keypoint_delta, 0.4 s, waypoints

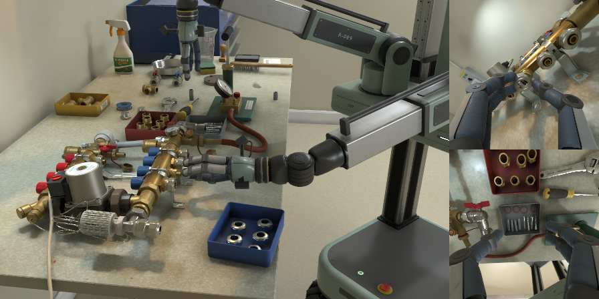R -104 409 1390, 1 100 0, 14 0 99, 70, tips 0 -44 144, 12 43 145, -12 43 145. L -82 524 981, -99 7 11, 12 75 65, 24, tips 0 21 145, 12 -20 146, -12 -20 147. Camera 1361, 0 43 90, 100 1 0

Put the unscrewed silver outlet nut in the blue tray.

R500500500500500505499500496t500500500i500500500m500500500 L521458500498503472503532485t500493497i500505499m500505498
